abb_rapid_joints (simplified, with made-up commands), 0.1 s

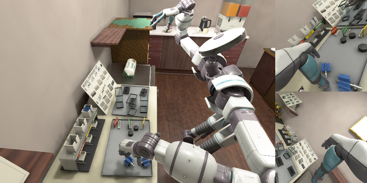R joints 131 74 -33 128 -84 92 -155, 462 -306 567, 48 -1 -88, 78 46 42, 119, tips 21 -14 152, 30 130 154, 6 130 155. L joints 121 91 -96 116 90 -50 -2, 609 463 77, 0 0 -100, -89 45 0, 69, tips 21 3 153, 21 -119 154, 9 -54 92. Torso joints 424. Base. Camera 535 927 867, 6 -80 -59, -100 -8 1
T_ROB_R: MoveAbsJ [131.0,73.7,-33.3,127.8,-84.4,92.4,-154.5], v10, fine, tool0;
T_ROB_R: g_MoveTo 119.0;
T_ROB_R: Set_thumb [21.3,-13.6,151.9];
T_ROB_R: Set_index [29.9,129.6,153.6];
T_ROB_R: Set_middle [5.8,130.3,154.5];
T_ROB_L: MoveAbsJ [120.7,91.2,-95.7,116.4,89.7,-50.0,-1.9], v10, fine, tool0;
T_ROB_L: g_MoveTo 69.5;
T_ROB_L: Set_thumb [21.1,3.1,153.1];
T_ROB_L: Set_index [21.1,-119.0,154.5];
T_ROB_L: Set_middle [8.8,-54.4,92.5];
Set_torso [423.8];
Set_base [0.0,0.0,0.0];

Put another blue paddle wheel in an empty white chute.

T_ROB_R: Set_index [30.0,129.5,153.6];
T_ROB_R: Set_middle [5.7,130.2,154.5];
T_ROB_L: MoveAbsJ [120.1,90.4,-95.4,113.8,97.5,-50.4,-14.8], v150, fine, tool0;
T_ROB_L: g_MoveTo 69.3;
T_ROB_L: Set_thumb [21.3,2.9,153.2];
T_ROB_L: Set_index [21.2,-118.1,154.5];
T_ROB_L: Set_middle [8.8,-54.6,92.3];
Set_base [-0.2,-0.1,0.0];
